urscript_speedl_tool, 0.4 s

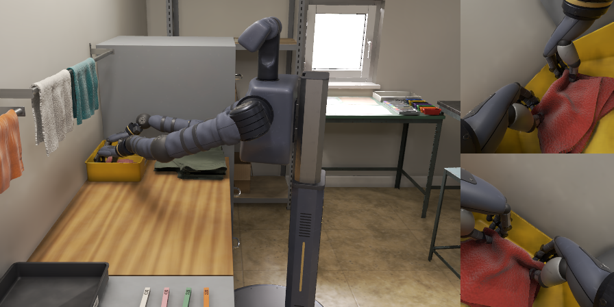R -526 695 1911, -24 96 -11, -97 -25 -7, 10, tips 15 34 124, 21 59 126, 4 59 126, -12 59 122, -27 61 109. L -524 695 1795, -37 91 18, 81 41 -41, 8, tips 16 -39 123, 21 -63 126, 4 -62 126, -12 -58 122, -28 -60 109. Base. Camera 731, 0 33 94, 100 -1 0

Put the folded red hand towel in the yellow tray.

speedl(in_tool([0.000, -0.002, -0.001, 0.00, 0.00, 0.00]), a=5) # right
rq_move(199) # right
set_thumb([-0.002, -0.012, -0.001]) # right
set_index([0.000, 0.013, 0.000]) # right
set_middle([0.000, 0.006, -0.001]) # right
set_ring([0.000, 0.008, 0.000]) # right
set_little([0.000, 0.007, 0.000]) # right
speedl(in_tool([0.000, 0.000, 0.000, 0.00, 0.00, 0.00]), a=5) # left
rq_move(197) # left
set_thumb([-0.002, 0.023, 0.001]) # left
set_index([0.000, -0.007, -0.001]) # left
set_middle([0.000, -0.007, 0.000]) # left
set_ring([0.000, -0.006, 0.000]) # left
set_little([0.000, -0.008, 0.000]) # left
set_base([0.000, 0.000, 0.000])
